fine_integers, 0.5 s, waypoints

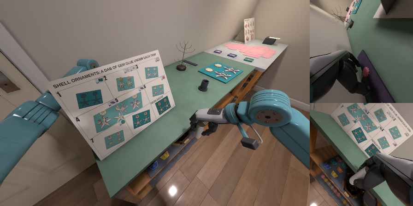R 479 -124 46, 1 0 -100, 50 86 0, 21, tips 15 27 124, 21 63 125, 4 63 125. L 737 371 20, 19 25 -95, -80 60 0, 24, tips 16 -20 107, 16 -74 108, 6 -43 74. Base. Head 10 44. Camera 225 14 420, 71 13 -70, 18 -98 0
47908,-12381,4610,8166,30274,22,2068,1540,2733,12411,2103,6350,12535,441,6252,12481,73716,37112,1976,-12748,25503,1965,2421,1626,-1956,10672,1627,-7441,10803,575,-4313,7377,0,0,0,1762,7690

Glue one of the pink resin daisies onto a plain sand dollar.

47910,-12381,4619,8166,30274,23,590,1643,3525,12261,2113,5723,12395,458,6073,12419,73807,37055,52,-12748,25508,1970,2439,1619,-1937,10676,1625,-7446,10798,573,-4314,7388,-15,-19,0,1768,7690
